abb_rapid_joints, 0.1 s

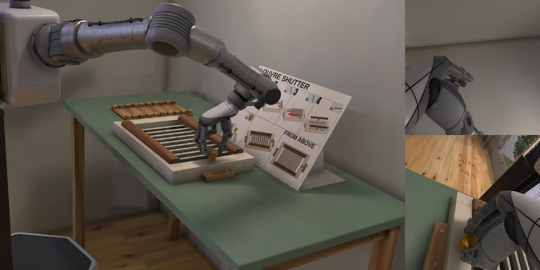R joints 76 102 -108 85 -56 94 18, 352 -584 74, 0 -1 -100, -85 52 0, 23, tips 15 28 134, 26 67 135, 7 67 135, -11 46 60. L joints -5 31 13 127 -114 11 -90, 516 282 299, 47 -69 56, -85 -52 8, 104, tips 9 10 133, 25 -112 135, 6 -113 135, -11 -113 131. Torso joints 613. Base. Camera -582 -1493 577, 66 67 -33, 73 -68 8
T_ROB_R: MoveAbsJ [76.2,101.9,-108.3,84.8,-56.2,94.4,18.1], vmax, fine, tool0;
T_ROB_R: g_MoveTo 22.5;
T_ROB_R: Set_thumb [14.9,28.4,134.2];
T_ROB_R: Set_index [26.3,66.8,135.2];
T_ROB_R: Set_middle [7.0,67.5,135.2];
T_ROB_R: Set_ring [-10.7,46.2,60.1];
T_ROB_L: MoveAbsJ [-4.8,30.9,12.9,127.3,-113.8,10.9,-89.7], vmax, fine, tool0;
T_ROB_L: g_MoveTo 103.7;
T_ROB_L: Set_thumb [8.8,9.9,133.1];
T_ROB_L: Set_index [24.9,-112.5,134.8];
T_ROB_L: Set_middle [6.5,-112.5,135.3];
T_ROB_L: Set_ring [-11.4,-113.2,131.3];
Set_torso [613.2];
Set_base [0.0,0.0,0.0];

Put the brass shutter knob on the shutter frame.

T_ROB_R: MoveAbsJ [71.8,105.4,-108.9,83.8,-41.7,86.0,33.8], vmax, fine, tool0;
T_ROB_R: g_MoveTo 7.8;
T_ROB_R: Set_thumb [14.9,53.3,126.4];
T_ROB_R: Set_index [23.3,51.8,129.6];
T_ROB_R: Set_middle [6.0,59.3,131.7];
T_ROB_R: Set_ring [-10.6,45.4,60.7];
T_ROB_L: MoveAbsJ [-4.7,30.8,12.9,127.3,-113.9,11.0,-89.7], vmax, fine, tool0;
Set_base [0.0,0.1,0.0];
